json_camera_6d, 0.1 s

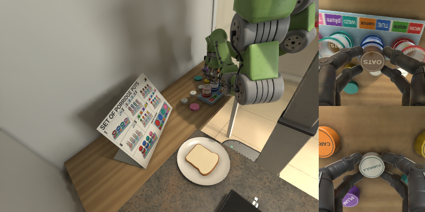R 395 -256 1153, 17 72 67, -71 56 -43, 30, tips 18 -23 146, 18 23 146, -18 23 146, -18 -23 147. L 356 -177 944, 17 72 67, -71 56 -43, 30, tips 19 24 146, 18 -22 146, -18 -23 145, -18 24 146. Base. Camera 673, -17 -72 -67
{"right": {"position": [0.395, -0.256, 1.153], "rotation": [0.687, 0.397, -0.609, -0.706, 0.563, -0.429], "gripper": 0.030, "thumb": [0.018, -0.023, 0.146], "index": [0.018, 0.023, 0.146], "middle": [-0.018, 0.023, 0.146], "ring": [-0.018, -0.023, 0.147]}, "left": {"position": [0.356, -0.177, 0.944], "rotation": [0.687, 0.399, -0.608, -0.706, 0.563, -0.429], "gripper": 0.030, "thumb": [0.019, 0.024, 0.146], "index": [0.018, -0.022, 0.146], "middle": [-0.018, -0.023, 0.145], "ring": [-0.018, 0.024, 0.146]}, "base": [0.000, 0.000, 0.000]}

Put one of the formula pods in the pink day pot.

{"right": {"position": [0.396, -0.256, 1.154], "rotation": [0.687, 0.397, -0.609, -0.706, 0.563, -0.429], "gripper": 0.011, "thumb": [0.018, -0.015, 0.144], "index": [0.018, 0.011, 0.143], "middle": [-0.018, 0.011, 0.143], "ring": [-0.018, -0.011, 0.143]}, "left": {"position": [0.355, -0.177, 0.944], "rotation": [0.692, 0.393, -0.605, -0.701, 0.565, -0.435], "gripper": 0.045, "thumb": [0.019, 0.029, 0.146], "index": [0.018, -0.032, 0.147], "middle": [-0.018, -0.028, 0.146], "ring": [-0.018, 0.031, 0.147]}, "base": [0.000, 0.000, 0.000]}
